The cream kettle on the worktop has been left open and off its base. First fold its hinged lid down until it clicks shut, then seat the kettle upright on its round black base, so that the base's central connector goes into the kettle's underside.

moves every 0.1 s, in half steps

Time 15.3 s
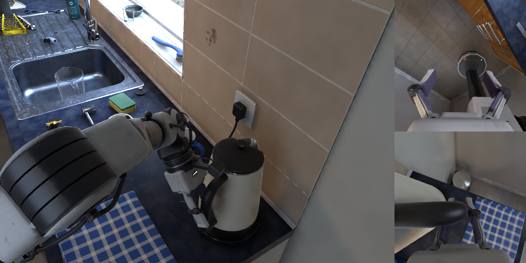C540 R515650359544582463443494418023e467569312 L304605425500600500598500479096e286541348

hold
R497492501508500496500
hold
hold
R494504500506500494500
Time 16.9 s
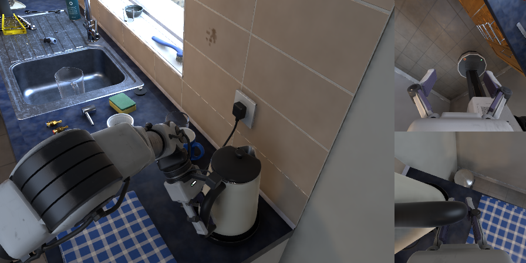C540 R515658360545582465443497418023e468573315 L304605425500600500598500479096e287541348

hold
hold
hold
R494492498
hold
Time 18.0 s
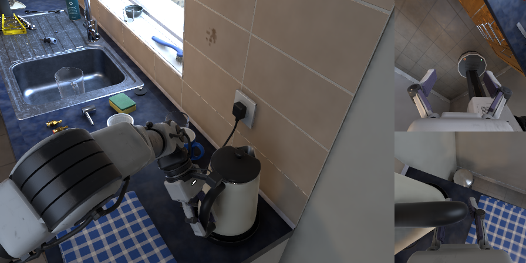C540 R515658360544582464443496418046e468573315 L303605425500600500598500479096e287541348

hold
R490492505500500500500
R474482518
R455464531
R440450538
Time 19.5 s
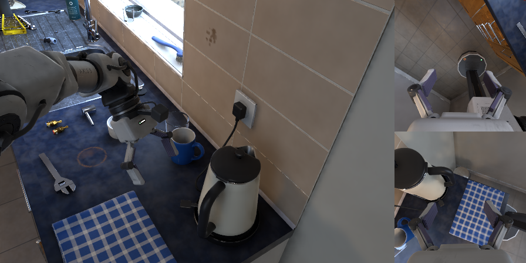C540 R489626370545582465443496418096e444552319 L303605425500600500598500479096e287541348

hold
hold
hold
hold
R497498497
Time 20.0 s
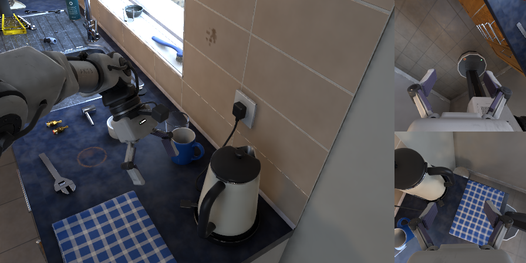C540 R489626370545582465443496418096e444552318 L303605425500600500598500479096e287541348

hold
hold
hold
hold
hold
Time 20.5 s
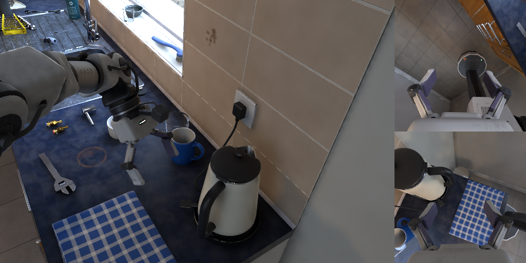C540 R489626370545582465443496418096e444552318 L304605425500600500598500479096e287541348

done
